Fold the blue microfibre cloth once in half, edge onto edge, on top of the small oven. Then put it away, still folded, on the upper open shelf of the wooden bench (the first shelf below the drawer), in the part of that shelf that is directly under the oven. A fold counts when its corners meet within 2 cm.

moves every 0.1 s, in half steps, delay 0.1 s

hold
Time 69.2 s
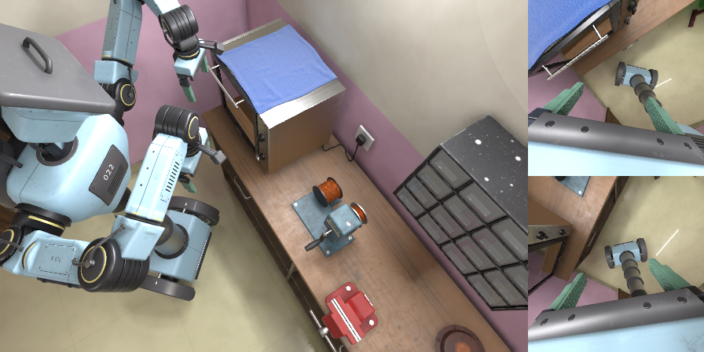C565 R455684340501600500474500403110e428648272 L449684412501600500475500403110e403641471

E493494
E478483
E467473
E470476
hold
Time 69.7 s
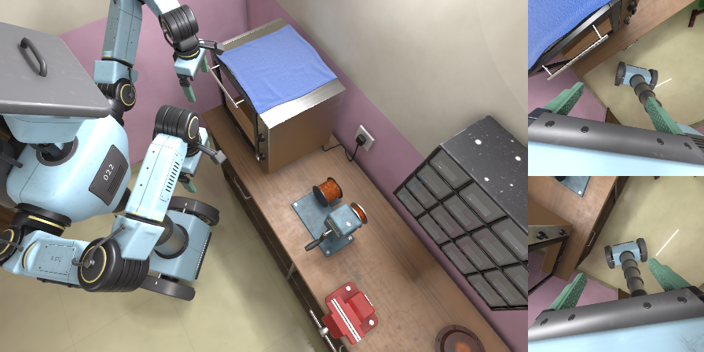C565 R455684340501600500475500403110e428648272 L449684412501600500475500403110e403641471

hold
hold
hold
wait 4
L501500496496498499500
L502500487487492501500
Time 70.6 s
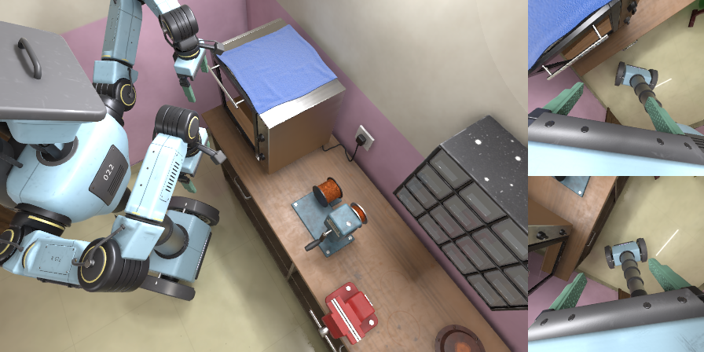C565 R455684340501600500475500403110e428648272 L449684412501600500475500403110e403641471

L502498480482488502500e494508505
L504496473476484503500e491506506
L507492463469480502500e490512510
L510486458460476504500e491520513
L514480453454472506500e491528516
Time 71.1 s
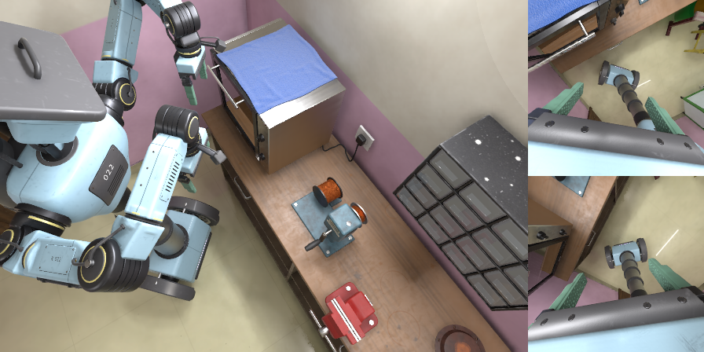C565 R455684340501600500475501403110e428648272 L450683404501597477490477403110e401644473

L518470447447468509500e493532517
L524456446442462513500e493534517
L531442449437460517500e493536517
L539428452430458519500e496540517
L549416461425456526500e498544516
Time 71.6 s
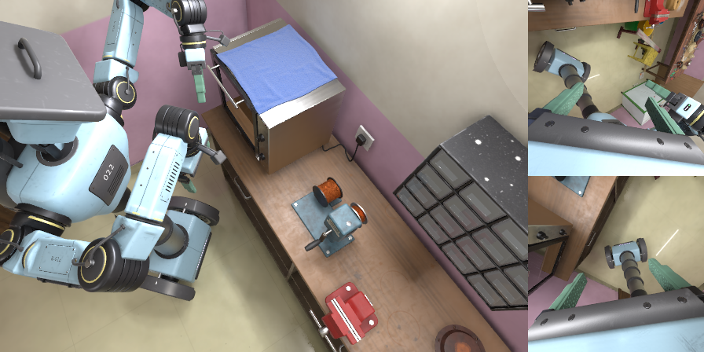C565 R455684340501600500475501403110e428648272 L457671391507571430525431432110e399654478

L559404476421454532500e502546514
L569396492416454539500e505550513
L578392511413456546500e509548511
L588396531410460551500e514546508
L599406550408462557500e518546506
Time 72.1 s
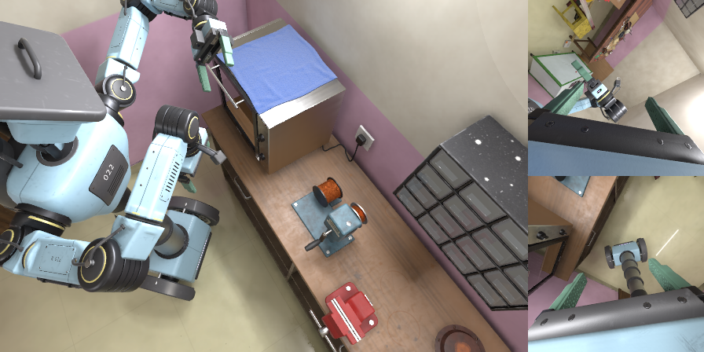C565 R455684340501600500475501403110e428648272 L475643389530509405567427514110e402666481

L609424567407464562500e526544501
L617446580407468566500e530542499
L621472588405470572500e535536495
L623498592403474578500
L622522594399478580500
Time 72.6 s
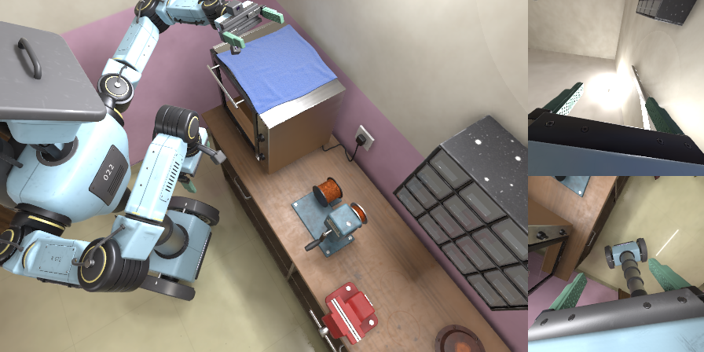C565 R455685340501600500475500403110e428648272 L506628410568465436573519566110e410676480

L615542594396480581500e543524484
Re498498499 L602556587394482577500e539512486
L586564576396482571500e539506483
Re500502500 L577574572390478572500e539500483
L558580556402476563500e534496483
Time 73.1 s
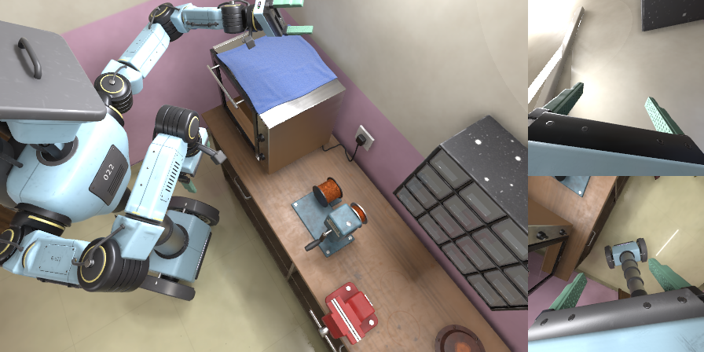C565 R455684340501600500475500403110e428647272 L533643433597484479517598507110e420680476

Re500500500 L540578543412474555500e530492485
L529580532416470553500e530490482
L517574524421468549500e527488482
L507572517429466545500e527484482
L498564513437464541500e523484485
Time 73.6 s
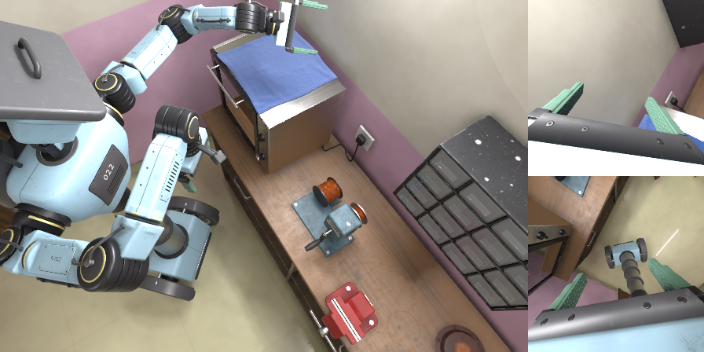C565 R455684340501600500475500403110e428647272 L542664443596528502481570431110e428677472

L489556509443464538500e523486485
L484548506450464536500e520484485
L480542503457464533500e518480486
L477534501464466531500e514482488
L477526501470468525500e510482490
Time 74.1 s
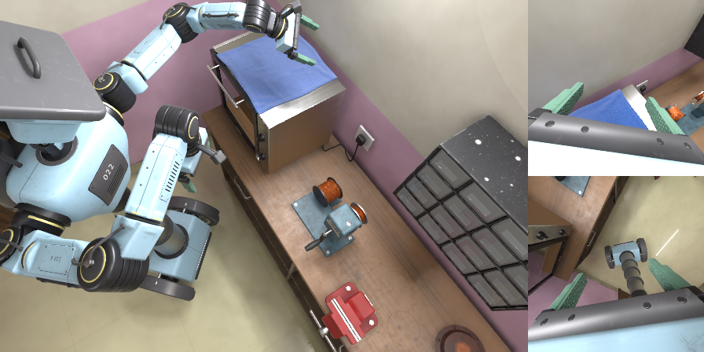C565 R455685340501600500474500403110e428647272 L538678445579561510495522403110e433672468

L477520501475472521500e509486491
L477516501479476519500e509486491
L483512500484478516500e509488491
L486508500489482512500e507492493
L488504499491488509500e502492497
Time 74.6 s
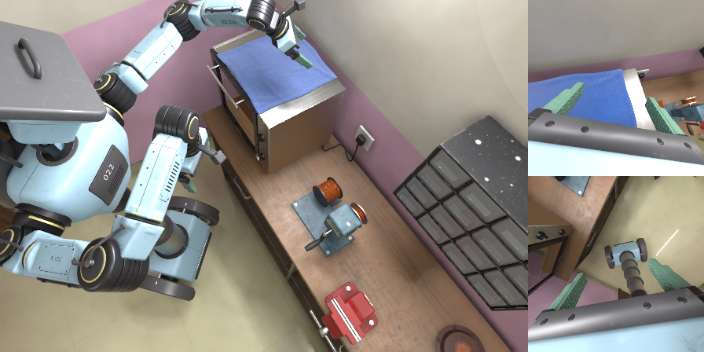C565 R455684340501600500475500403110e428647272 L533683445563576513517502401110e435669466

L492502501495494504500
L497502500499496502500
hold
hold
hold
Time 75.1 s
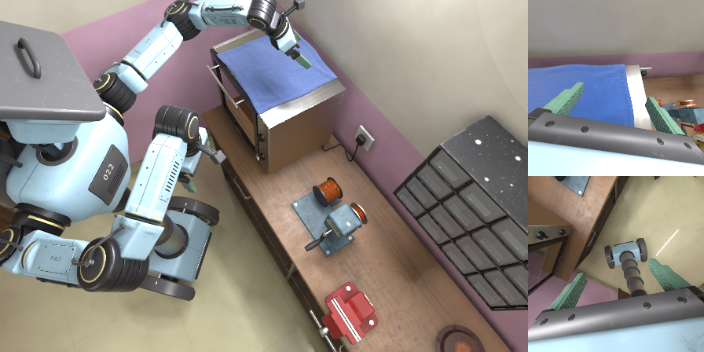C565 R455684340501600500475500403110e428647272 L531684445560579514522500402110e435668466

R504502508502496497500 L502502501
R510504517503492492492 L504504501500500500492
R519508528506486485500 L512506501
R526510540508480479489 L514508500500500500487
R528510547509478477500 L516510502
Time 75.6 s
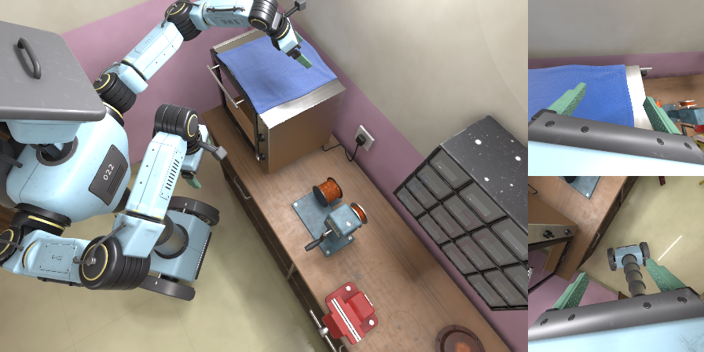C565 R458686345509600504483506402096e429648274 L533685445560579514522500402096e437668465

R530510551510476475493 L516510502500498497494
R533512550511476474500 L518510503
R531512549511476474493 L518510503501498498493
R529512550510476475500 L517510500
R530510551508476474494 L517510500501498498493
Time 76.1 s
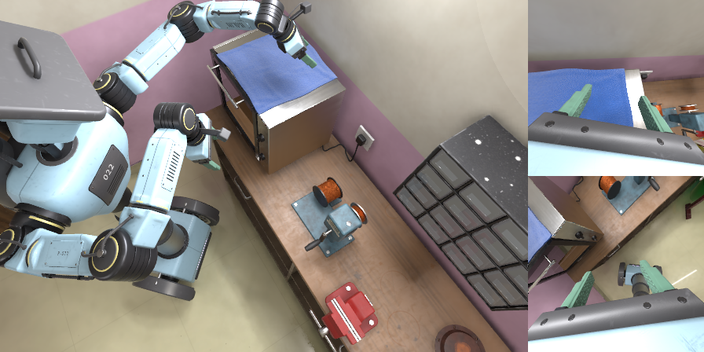C565 R466689359530594518508516402081e431652278 L538687445561578515523500403082e439669463

R529510552510476473500 L518510503
R529510552511476474493 L516510502500500497494
R529510550510476475500 L517510500
R529508550510474475494 L517510500501498498493
R527508551511474474500 L518510503501498498500
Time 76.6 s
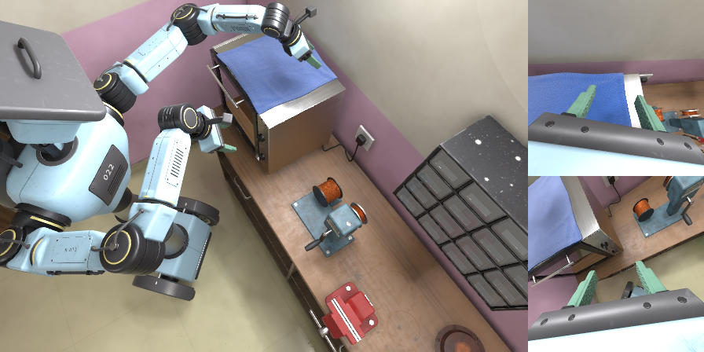C565 R474691373545582534535519408063e433657282 L542690445562577515524500403063e441670461

R527510551511476474493 L518510503500498497493
R526510550510476475500 L516510502
R527508551510476475493 L516510502501498498494
R527508551511476474500 L516510502
R525508552511476474494 L517510500501500498493
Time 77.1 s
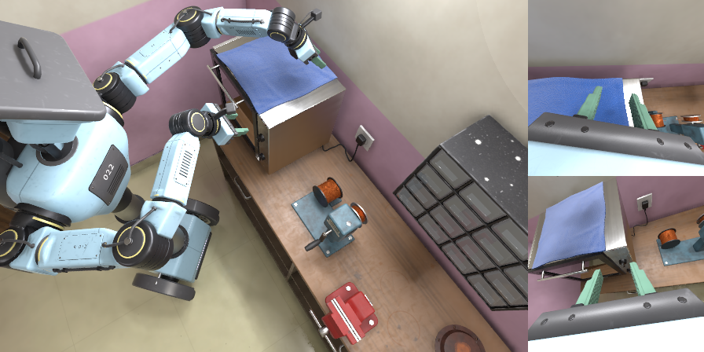C565 R482694387553566553560515421049e435665285 L547693446563576517526500403049e444670458

R523508551511476474500 L519510501500500497500
R523508551510476475493 L518510503500498497494
R525508552510476475500 L517510500
R524508549510478475497 L517512500501498498496
R523516543509480480500 L518518503
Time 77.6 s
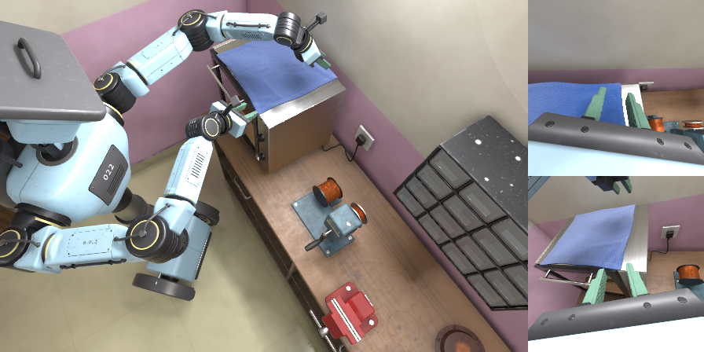C565 R489696401552547571579505439032e436673292 L552696446564575518527500404032e447671455

R522522538508486486500 L520524502
R521532532503492492500 L522532503
R519538528 L524538505
R517540524501500498500 L524540505e512508484
R517538522 L522538503
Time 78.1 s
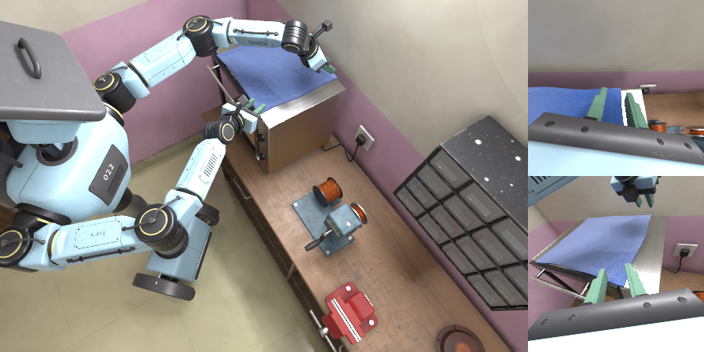C565 R495704411549540577584500446033e436680301 L558705447564575518527500404032e451674451

R514528515 L516526502
R507516510 L509518501
R504508505 L503508502
hold
hold
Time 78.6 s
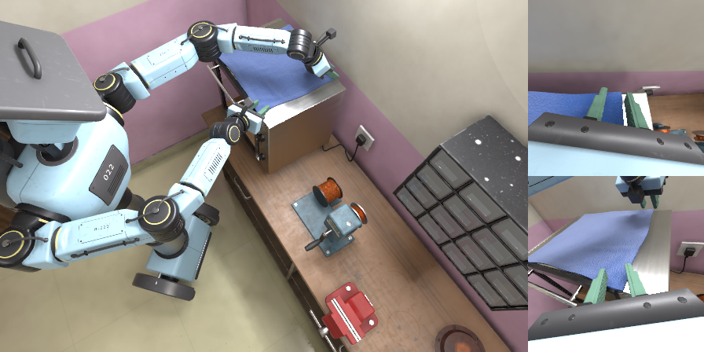C565 R497709414550539578584500446033e435683305 L561710448564574518528500404032e452675449

hold
R500502500 L499502502
R499504502 L495508504
R498506503 L494512505
R500506503 L495510504
R500506503 L497508500
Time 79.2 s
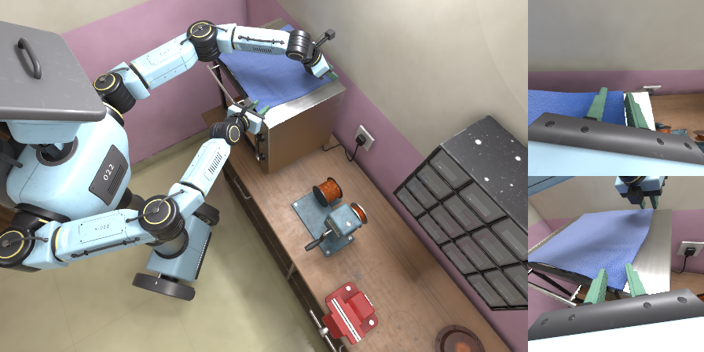C565 R497710415550539578584500446033e435683306 L560712449564574519528500404032e451676450

R502508501 L498508499
R502508501 L498508499
L500508500
L502510501
hold
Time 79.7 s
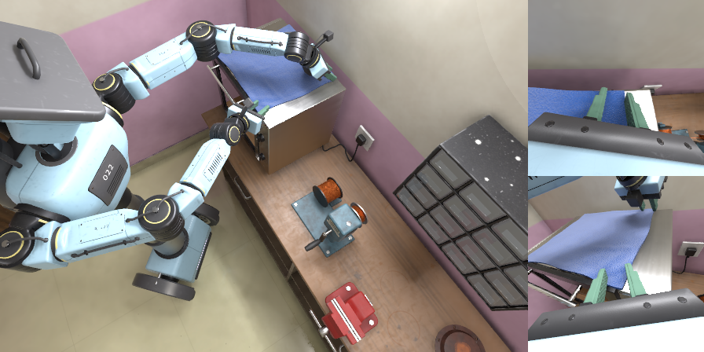C565 R497710415550538578584500446033e435684306 L560712448565574519528500404032e451677451

hold
hold
R502508501499500502490 L502508501499500502490
R502508501499500502490 L502508501499500502490
R502508501499500502490 L502510501499500502490
R502510501497500500490 L500510500499500502490
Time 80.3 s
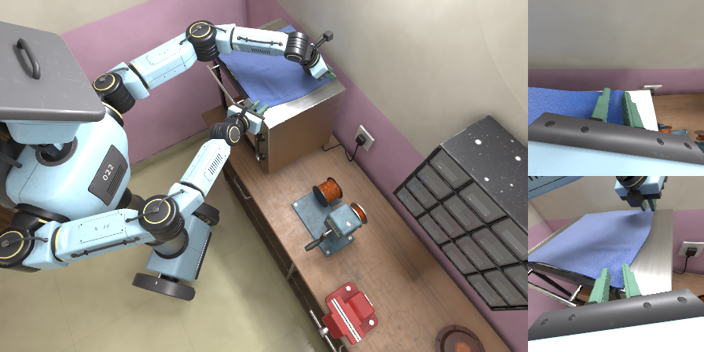C565 R497710415549538578584500446021e434684306 L560712448565574518528500404022e451677451

R503510500497500500490 L502508501500500503490
R503508500499500502493 L502510501500500503494
R503510500498502503494 L502510501499500502494
L502510501499500502495
R503510500497500500500
